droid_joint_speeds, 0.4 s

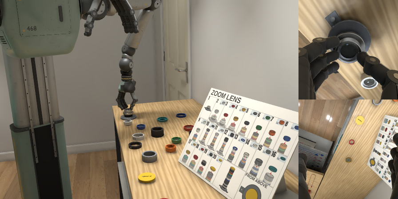R joints 135 -2 -116 82 -71 48 81, 515 44 1348, 0 0 -100, 0 100 0, 126, tips 0 -75 145, 23 74 147, 0 74 147, -23 74 147. L joints -2 100 -116 121 26 -17 -81, -61 483 916, -3 -1 -100, 92 38 -3, 27, tips 0 23 144, 23 -22 146, 0 -22 146, -23 -21 147. Torso joints 922. Base. Camera 1305 -458 1363, -76 61 -24, 63 77 -5

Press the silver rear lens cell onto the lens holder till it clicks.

[0.00, -0.01, 0.00, -0.01, 0.00, 0.01, 0.00, 0.00, 0.000, 0.000, 0.000, 0.000, 0.000, 0.000, 0.000, 0.000, 0.000, 0.000, 0.000, 0.000, 0.01, -0.04, 0.01, -0.04, -0.01, 0.00, 0.02, 0.93, 0.000, -0.021, -0.006, 0.000, 0.011, -0.004, 0.000, 0.011, -0.002, 0.000, 0.011, -0.002, -0.001, 0.000, 0.000, 0.000]
